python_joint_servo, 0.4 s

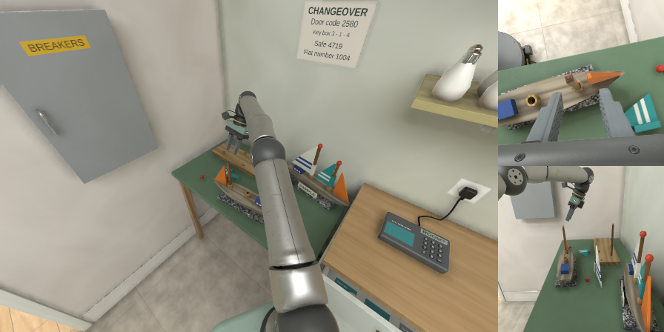R joints 9 62 0 32 23 101 57, 702 -24 1091, -20 42 -89, 91 42 -1, 38. Torso joints 588. Head -19 41. Camera 12 123 1607, 71 -24 -66, -32 -95 0
arm.servo_j([0.163, 1.088, -0.006, 0.565, 0.405, 1.763, 1.000])
arm.gripper.move(0.038)
torso.move(0.588)
head.move(-0.325, 0.720)

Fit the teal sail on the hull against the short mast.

arm.servo_j([0.203, 1.169, 0.010, 0.618, 0.596, 1.423, 1.407])
head.move(-0.326, 0.720)
